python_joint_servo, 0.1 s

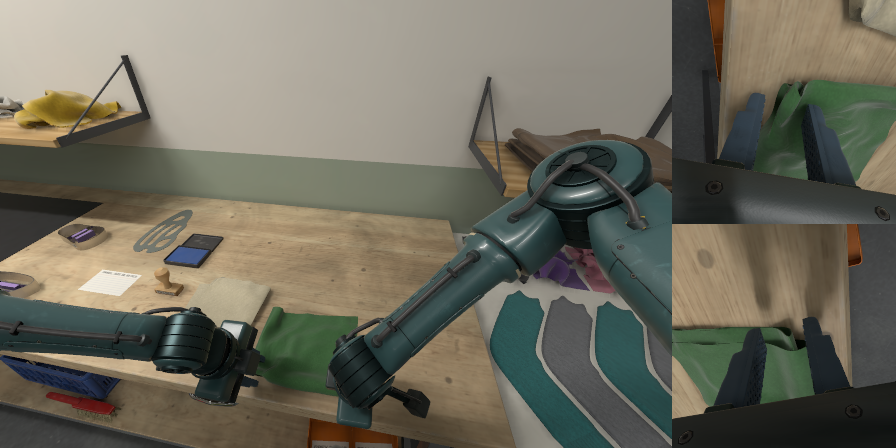R joints 100 7 -131 119 58 -61 43, 358 -32 684, 35 -1 -94, -93 14 -34, 30. L joints 88 50 -121 125 48 -51 -10, 389 154 681, 31 -20 -93, 93 -16 34, 30. Torso joints 501. Base. Head 0 34. Camera 118 0 1201, 83 0 -56, 0 -100 0
right.servo_j([1.748, 0.115, -2.280, 2.079, 1.005, -1.069, 0.746])
right.gripper.move(0.030)
left.servo_j([1.528, 0.876, -2.113, 2.182, 0.838, -0.898, -0.179])
left.gripper.move(0.030)
torso.move(0.501)
base.move(0.000, 0.000, 0.000)
head.move(0.000, 0.599)

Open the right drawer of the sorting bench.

right.servo_j([1.757, 0.106, -2.272, 2.103, 1.011, -1.082, 0.769])
left.servo_j([1.535, 0.893, -2.112, 2.218, 0.831, -0.917, -0.168])
